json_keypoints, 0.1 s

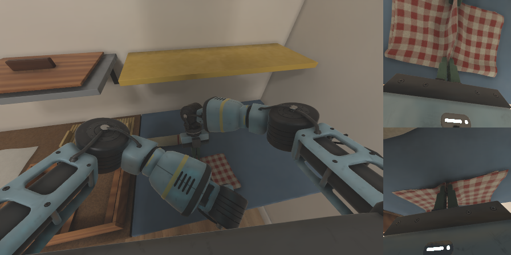R 481 -59 21, -42 -5 -90, 12 -99 0, 5. L 340 -85 21, 46 5 -88, 11 -99 0, 4. Base. Head -6 47. Camera 176 -8 549, 68 -7 -73, -10 -100 0
{"right": {"points": [532.2, -53.0, 129.2, 479.9, -46.8, 20.7, 482.9, -71.6, 20.7]}, "left": {"points": [284.4, -91.7, 126.8, 341.4, -97.2, 20.7, 338.8, -73.2, 20.7]}, "base": [0.0, 0.0, 0.000], "head": [-0.099, 0.819]}

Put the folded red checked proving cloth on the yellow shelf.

{"right": {"points": [529.4, -55.4, 156.6, 479.9, -51.1, 46.7, 483.5, -75.2, 46.9]}, "left": {"points": [283.5, -94.2, 153.8, 340.8, -99.2, 47.7, 337.2, -73.3, 47.7]}, "base": [0.1, 0.0, 0.000]}
